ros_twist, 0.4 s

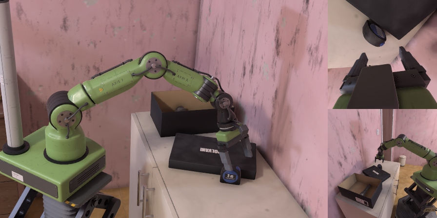R 332 -504 883, 0 -40 -91, 94 -31 14, 94. Camera -986 -923 1799, 77 42 -48, 51 -86 5

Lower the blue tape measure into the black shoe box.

twist: {linear: {x: 0.001, y: 0.014, z: -0.001}, angular: {x: 0.31, y: -0.13, z: -0.65}}
gripper: {position: 0.094}
